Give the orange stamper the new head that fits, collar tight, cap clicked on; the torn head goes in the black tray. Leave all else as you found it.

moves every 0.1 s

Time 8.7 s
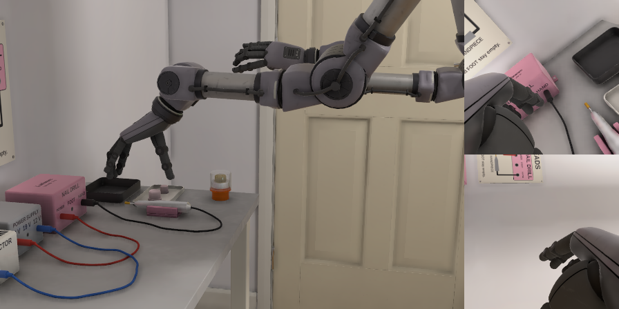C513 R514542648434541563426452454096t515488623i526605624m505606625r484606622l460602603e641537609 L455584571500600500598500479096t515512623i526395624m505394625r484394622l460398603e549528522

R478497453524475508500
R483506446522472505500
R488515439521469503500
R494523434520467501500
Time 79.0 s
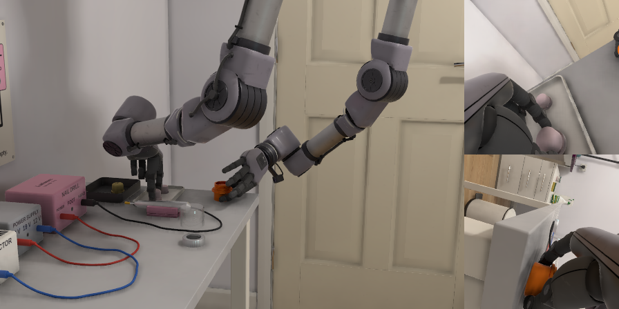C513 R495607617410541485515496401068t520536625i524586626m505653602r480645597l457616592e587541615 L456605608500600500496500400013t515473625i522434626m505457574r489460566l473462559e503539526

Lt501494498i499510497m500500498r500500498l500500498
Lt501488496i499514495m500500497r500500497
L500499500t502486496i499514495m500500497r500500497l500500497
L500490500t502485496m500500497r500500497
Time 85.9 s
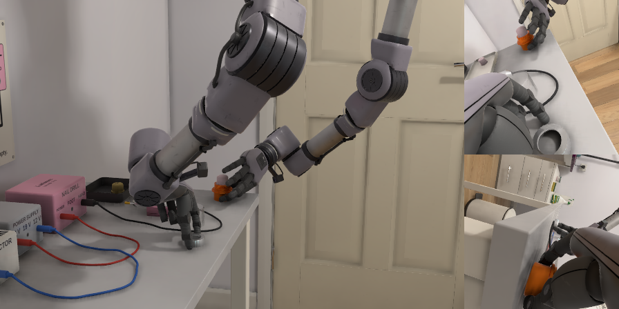C513 R495607617410541485515496401068t520537625i524586626m505653602r480645597l457616592e587541615 L482608543521598499496500400032t515487625i523424626m505457574r489460566l473463560e514516475

Lt500492500i500505500
Lt500499500i500502500
Lt500496499i499508498m500500499r500500499l500500499
L501499501t500489498i499513497m500500497r500500497l500500497
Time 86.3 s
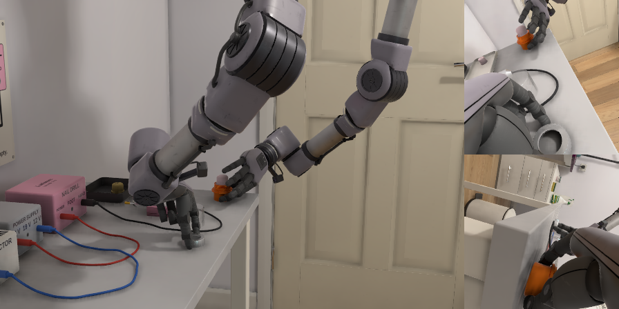C513 R495607617410541485515496401068t520537625i524586626m505653602r480645597l457616592e587541615 L482608543521598499496500400027t515485625i523429626m505457574r489460565l473463559e514516475

L501489500t501483497i499516496
L500477501m500500497r500500497l500500497
L500470505500501500500t502487498i499512497m500500497r500500497
L501468511500502500500t502492499i499508498m500500497l500500498
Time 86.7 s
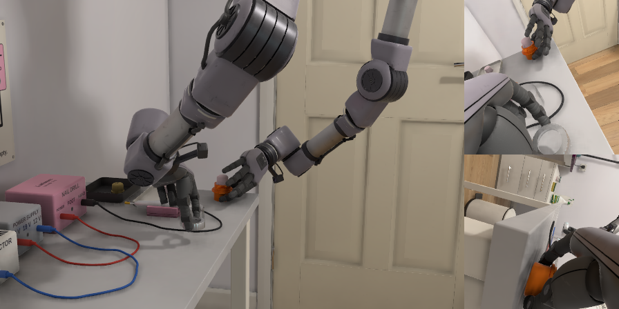C513 R495607617410541485515496401068t520537625i524586626m505653602r480645597l457616592e587541615 L482598544520598498495500400025t514484624i522431625m505457569r489460561l473463555e511510470

L501471523501504500500t502491499i499509498m500500497r500500497l500500498
L501475534501506500500t502492499i499508498m500500497l500499498
L502485547500507499500m500500497r500499498l500499498
L503494553500508499500t502491499m500500497
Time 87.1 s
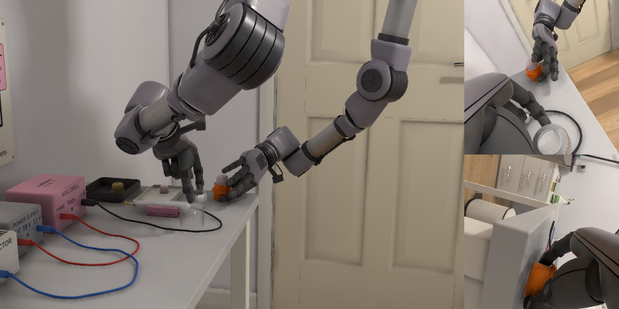C513 R495607617410541485515496401068t520536625i524586626m505653602r480645597l457616592e587541615 L483590557520598497487500401026t514484624i522431625m505457566r489460558l473462553e507513474

L503498557500509500500t502490499i499509498m500499498r500499499l500499499
L502499557500510500500t502488499i499511498r500499498l500499499
L502499556500510500500t502486498i499512497m500499499
L504499556500509500500t502485498i499514497r500499499l500499499
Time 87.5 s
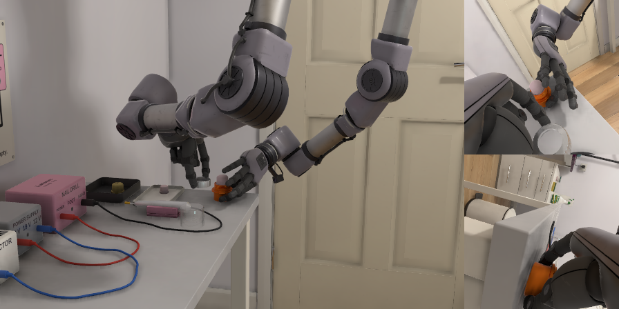C513 R495607617410541485515496401068t520536625i524586626m505653602r480645597l457616592e587541615 L484589584519598494472500404026t515484624i522430626m505455563r488458556l472461552e510532498

L508499556500509500500t503484497i499516495r500499499
L513500553500510500500t503482497i499518495
L519500551500510500500
L523500546500508500500
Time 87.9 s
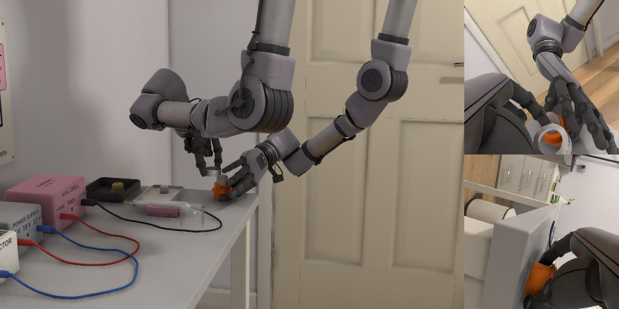C513 R495607617410541485515496401068t520537625i524586626m505653602r480645597l457616592e587541615 L490590607519598491459500409026t515483624i522431626m505455563r488457555l472460551e515541525

L520504534500506500500
L514509522500504500500
L506513509501502500500t503485498i499515496m500500499
L501514502t502486498i499513497
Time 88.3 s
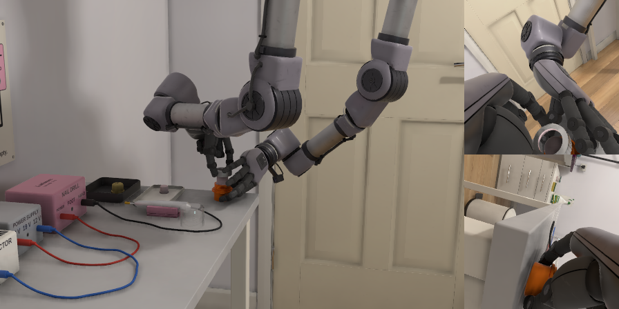C513 R495607617410541485515496401068t520536625i524586626m505653602r480645597l457616592e587541615 L495594615518598491454500411026t515484624i522431626m505455563r488457555l472460551e519543537

L500510499500500500500t502492499i499508498
hold
Lm500500501r500500501
hold
hold
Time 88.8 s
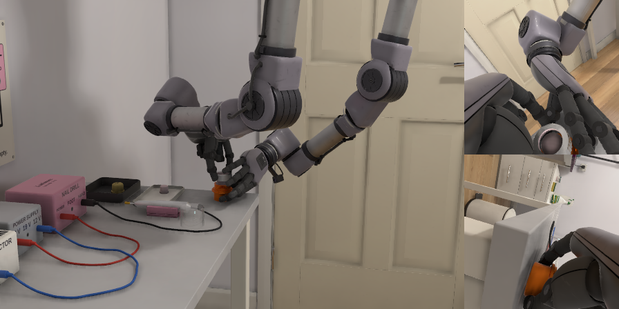C513 R495607617410541485515496401068t520537625i524586626m505653602r480645597l457616592e587541615 L495595615518598490454500411027t515484624i522431626m505455563r488457556l472460551e519543537

L500502501
L500503502
L500504502
L500505501
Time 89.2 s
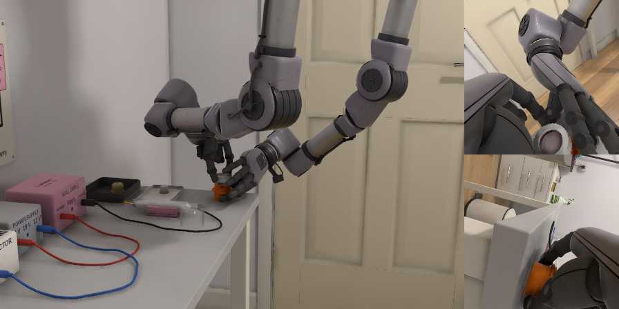C513 R495607617410541485515496401068t520537625i524586626m505653602r480645597l457616592e587541615 L495596615518598490454500411027t515484624i522431626m505455563r488457556l472460551e519542537

L500506500
L500505500
L500505500
L500505500500502500500
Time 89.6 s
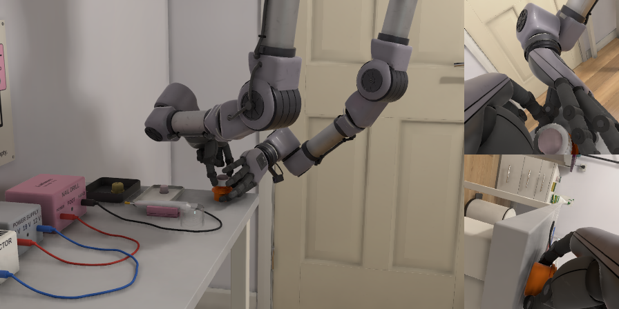C513 R495607617410541485515496401068t520537625i524586626m505653602r480645597l457616592e587541615 L495599615518598490454500411027t515484624i522431626m505455563r488457556l472460551e519542538

L501503501500514500500
L502501502500528500500
L503501502500543500500t500490499
L504501501500553500500t500488499i499510498
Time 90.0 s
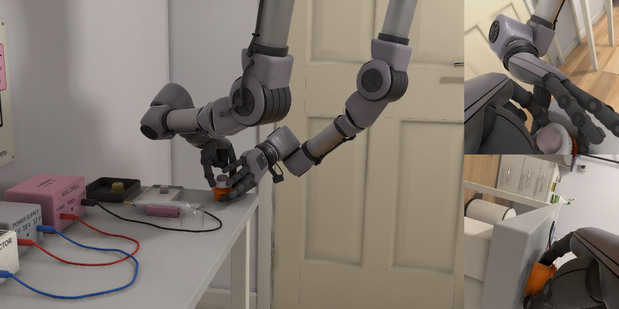C513 R495607617410541485515496401068t520536625i524586626m505653602r480645597l457616592e588541615 L496600615513598485424500435027t516484624i522431625m505455563r488457556l472460551e514541547

L504500501500548500500t500486498i499512497
L503500500499538500500t500485498i499514496
L502500499499521500500t501484497i499516495r500500499
Lt501482497i499518495m500500499
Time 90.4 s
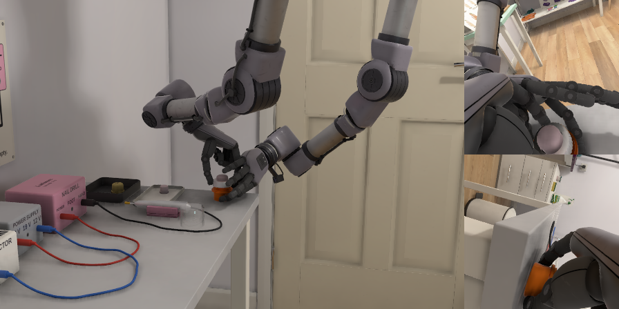C513 R495607617410541485515496401068t520536625i524585626m505653602r480645597l457616592e588541615 L497600616503598480402500482026t515483624i522431626m505455563r488457556l472460551e511538560

L500500499500502500500
Lt501483497
hold
L500500499500500500500t501487498i499514496
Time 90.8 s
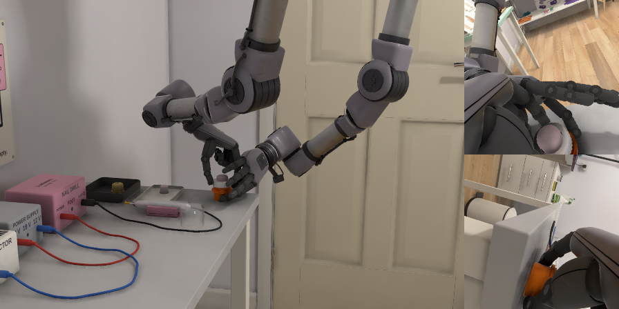C513 R495607617410541486514497401068t520536625i524585626m505653602r480645597l457616592e588542615 L497600615503598479401500485025t515483624i522431626m505455562r488457555l472460551e511538561

Lt500496500i499505499
L499500498500499500500t500501500i500499500
hold
L499500499501498501500t500501500
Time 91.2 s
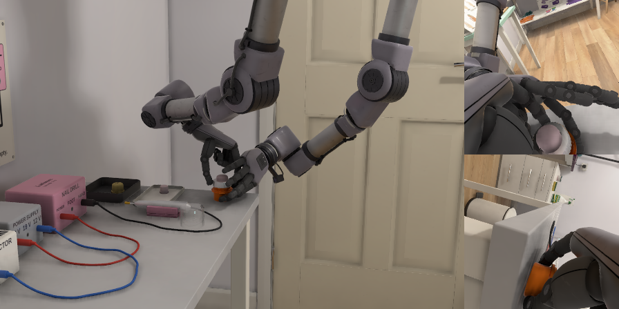C513 R495607617410541485514496401068t520536625i524586626m505653602r480645597l457616592e588541615 L496600615504598479401500483028t515484624i523428626m505455562r488457555l472460551e511538560

L499500499501487501500i500500499
L498501499501473500500t500503500i500498500
L497501499500458500500t501504500i501493500m500501503r500501503l500501502
L496500499500446500500t501502500i501493500m500501506r500501505l500501504
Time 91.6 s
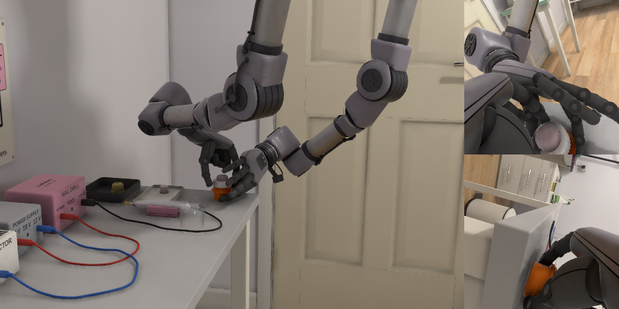C513 R495607617410541485515496401068t520536625i524586626m505653602r480645597l457616592e587541615 L495600615512598483420499440033t515487624i523423626m505456564r488458557l472461552e512540551

L497500497501442500500i500496500m500500507r500501506l500501504
L498501496501441500500t500498500m500500506r500501506l500501505
L499501496501441500500i500501500m500500506r500501505l500501504
L500500496501443501500l500501503
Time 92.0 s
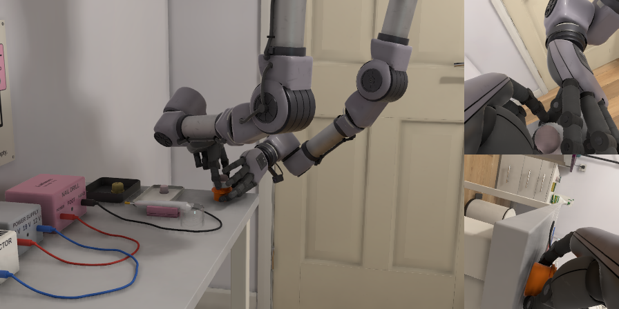C513 R495607617410541485515496401068t520536625i524586626m505653602r480645597l457616592e587541615 L495600614521598496484499401033t515486624i523421626m505456572r489459564l473462558e525543530

L500499496501451501500r500501502
L500499498501462501500
L500500500501480501500
hold
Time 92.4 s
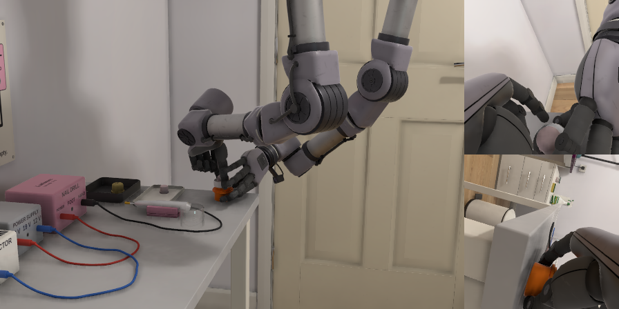C513 R495607617410541484516496401068t520536625i524586626m505653602r480645597l457618591e588541615 L495600614520598508538500407032t513485624i523422626m505456574r489460566l473462559e538541522

hold
Li500502500
L501501500499501500500i500505500
Li500505500
L501501500500501501500i500505500
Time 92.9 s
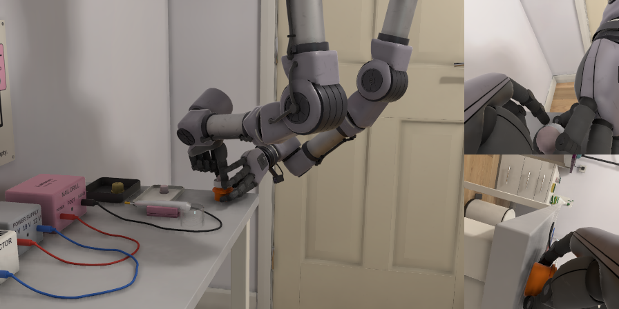C513 R495607617410540484516496401068t520536625i524586626m505653602r480645597l457617591e588541616 L495600614520598508537500407030t514485624i523426626m505456574r489460566l473462559e537541522

L501501500500502501500t502497500
L501500500500505500500t502491499i500506498m500500498r500499498l500500499
L501500501500515500500t502485498i499511497m500500497r500500497l500500497
L500501502500528500500t502483497i499514496m500500497r500500497
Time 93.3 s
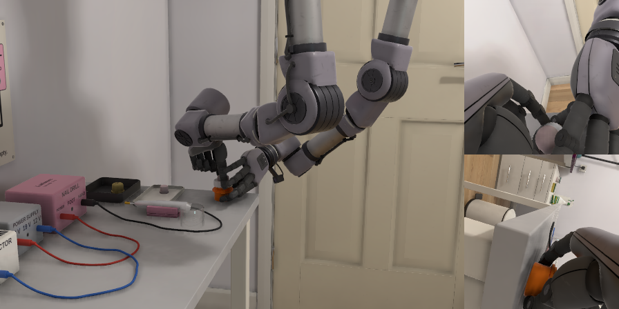C513 R495607617410541484515496401068t520536625i524586626m505653602r480645597l457617592e588541615 L495600614520598505526500404025t514482624i523429625m505456572r489460564l473462558e535541523

L500501504500542500500t502485497m500500497r500500497l500500498
L501500504500552500500t503483497i499516496m500500497r500500497l500500498
L501500504500557500500m500500497r500500497l500500498
L502500503500558500500m500500497r500500497l500500498
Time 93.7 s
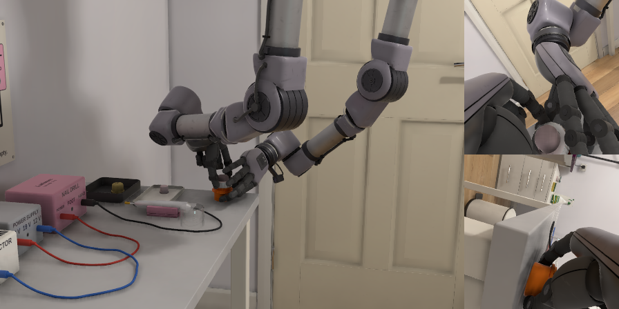C513 R495607617410541485515496401068t520536625i524586626m505653602r480645597l457616592e588541615 L495600615518598491457500410024t514482624i523430625m505456568r489460560l473462555e520543536

L503500503500558500500
L503500502499557499500m500500497r500499498l500499498
L503500501499548499500
L502500501499536500500
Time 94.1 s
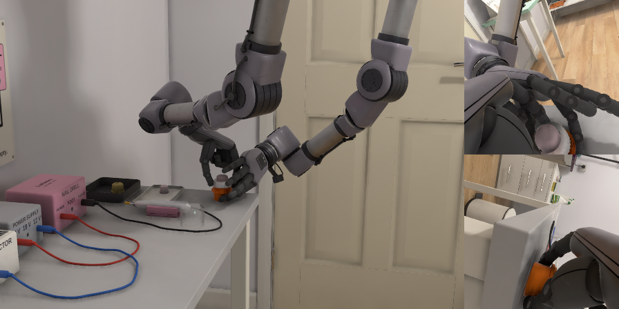C513 R495607617410541485515496401068t520536625i524586626m505653602r480645597l457616592e587541615 L496600615507598481405500468024t514481624i523429625m505456565r488459558l473462552e511539556

L502500500499520500500m500499498r500499499l500499499
hold
L500500499
Lt501484497r500499499l500499499
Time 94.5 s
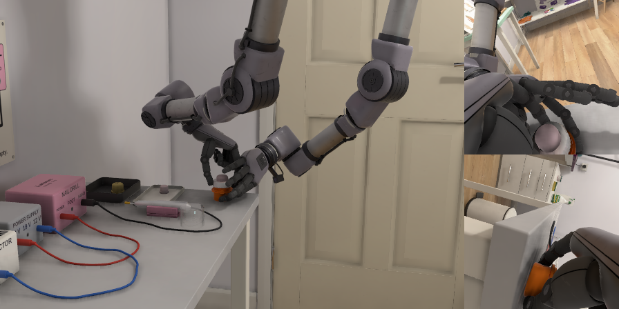C513 R495607617410541485514497401068t520536625i524585626m505653602r480645597l457616592e588541615 L496600615504598479401500484024t514481624i523429625m505455563r488458556l472460551e511538561

Lt501488498i499512497
Lt501496499i500504499
L500500499501499500500t501500500i500499500r500501501l500501501
Lt500501500
L500500500500497501500t500501500
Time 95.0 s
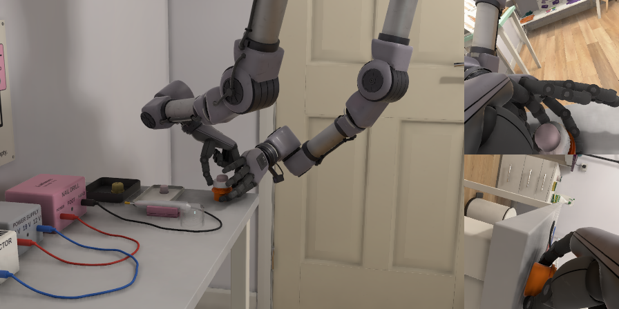C513 R495607617410541485515496401068t520536625i524586626m505653602r480645597l457616592e588541615 L496600615504598480401501483026t515482624i523427625m505455563r488458556l472461551e511538560

L500500500500487501500t500501500i500499500
L499500500500473500500t500503500i500497500
L497500498500458500500t500503500i500496500
L496500498500447501500
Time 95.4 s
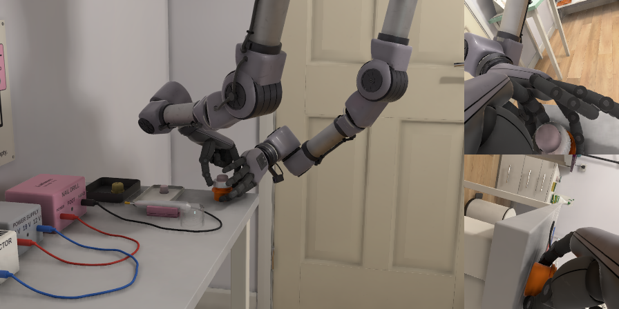C513 R495607617410541485515496401068t520536625i524586626m505653602r480645597l457616592e587541615 L496600615509598481410500456030t514484624i523425625m505455563r488458557l473461552e512540551

L498501497501443500500m500501504r500501503l500501503
L498501497501441500500i500499500m500501506r500501505l500501505
L498501496501440500500m500500506r500501506l500501505
L499500496501442501500m500500506r500501505l500501504
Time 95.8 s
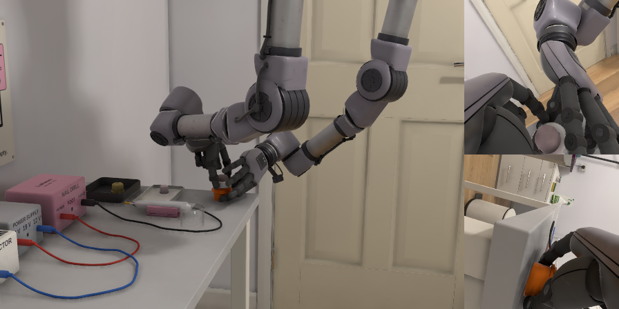C513 R495607617410541485515496401068t520536625i524586626m505653602r480645597l457616592e587541615 L495600615520598493473499404032t514486624i523423625m505456568r489459561l473462556e525543530

L500500496501451501500t501499500m500500505r500500504
L501499498501464501500l500500502
L500499499501479501500m500500502r500500501
hold
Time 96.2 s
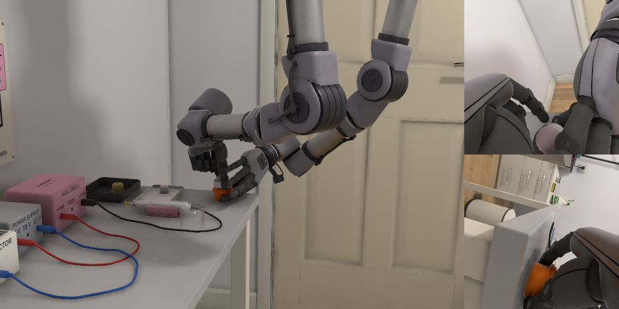C513 R496607617410541484516496401068t520536625i524586626m505653602r480645597l457618591e588541615 L495600614520598508537500407031t513485624i523422625m505456573r489460566l473463559e537541522

hold
hold
Li500501500
L501501500499501500500i500505500
hold
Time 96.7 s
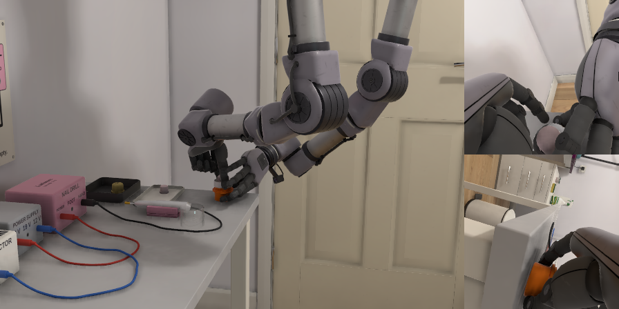C513 R495607617410540484516496401068t520536625i524586626m505653602r480645597l457618591e588541616 L495600614520598508538500407031t513485624i523423625m505456574r489460566l473462560e538541522

L501501500500501501500i500505500
L501501500500502501500t502498500i500501500
L501501501500505500500t502493500i500505499m500500499r500500499l500500499
L501501501500516500500t502486499i499511498m500500497r500500497l500500497
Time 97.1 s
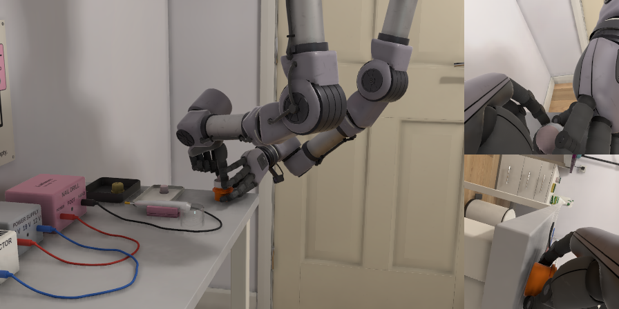C513 R495607617410540484516496401068t520536625i524586626m505653602r480645597l457617591e588541616 L495600614520598507533500406027t514484624i523428625m505456574r489460565l473462559e537541523

L500501502500528501500t502482497i499515496
L500500503500541501500t502484497m500500497r500500497l500500497
L501500504500552500500t502482497i499517496m500500497r500500497l500500498
L501501504500557500500m500500497l500500498
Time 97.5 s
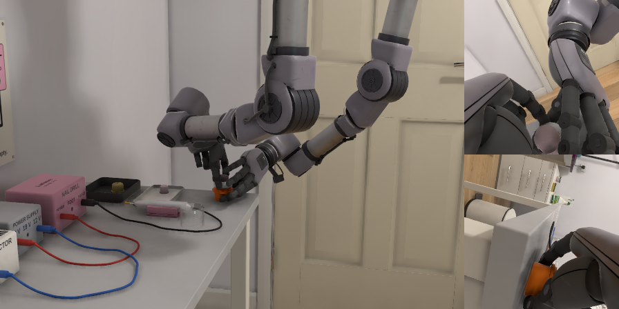C513 R495607617410541485515496401068t520536625i524586626m505653602r480645597l457616592e588541615 L495600614520598497488500401024t514481624i523429625m505456570r489460562l473462556e524543531

L502500504500559500500m500500497r500500497l500500498
L503500502499558500500m500500497l500499498
L503501502499556499500m500500497r500499497l500499498
L502500501499548499500
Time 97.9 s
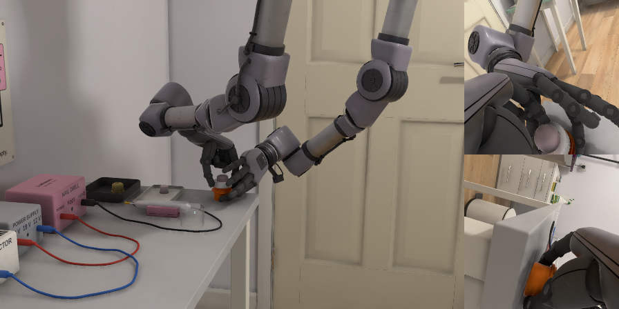C513 R495607617410541485515496401068t520536625i524586626m505653602r480645597l457616592e588541615 L496600615509598483412500452024t514481624i523429626m505456566r488460558l473462553e512540552

L502500501499537500500t503484497i499515496m500500497l500499498
L501500500499520500500t502485497m500499498r500499499
L500500500499507500500t502488498i499512497m500499498l500499499
Lt501486498i499513497r500499499l500499499
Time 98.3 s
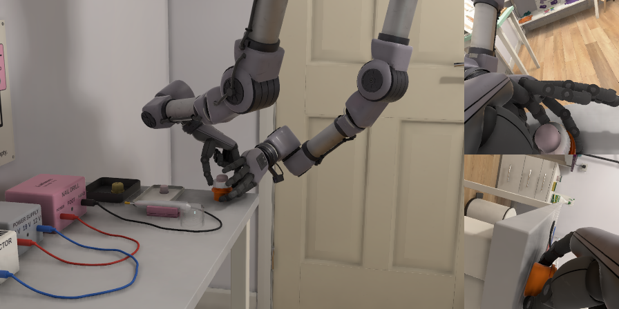C513 R495607617410541485515496401068t520536625i524585626m505653602r480645597l457616592e588541615 L496600615503598479401500485024t515481624i523429626m505455563r488458556l472461551e511538560

Li499514496r500499499
Lt501489498i499511497
Lt501496499i500504499
L500500499500499500500t500501500i500499500r500501501l500501501
hold
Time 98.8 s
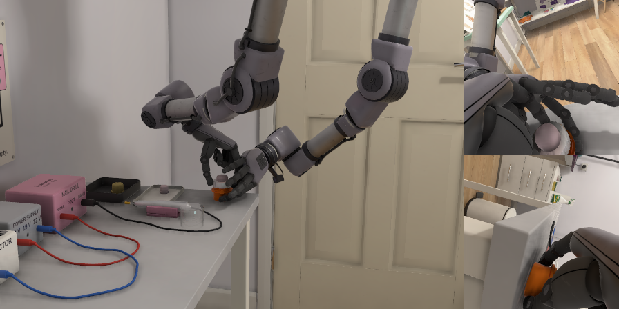C513 R495607617410541485515496401068t520536625i524586626m505653602r480645597l457616592e588541615 L496600615504598479401500484026t515482624i523427626m505455562r488458556l472460551e511538560

L500500500501497500500t500501500
L500500500501487500500t500501500i500499500
L499500499500473501500t500503500i500497500
L498501499500458501500t500504500i500495500m500501504r500501503l500501502
